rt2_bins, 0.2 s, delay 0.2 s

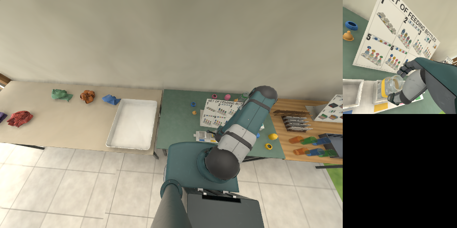R 355 -185 124, 3 1 -100, 81 -59 2, 59, tips 14 11 124, 24 84 125, 7 86 125. Base. Camera 4 178 1077, 46 4 -88, 9 -100 0

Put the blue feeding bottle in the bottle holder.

0 128 128 136 128 128 128 107 128 128 128 128 128 128 128 128 128 128 128 128
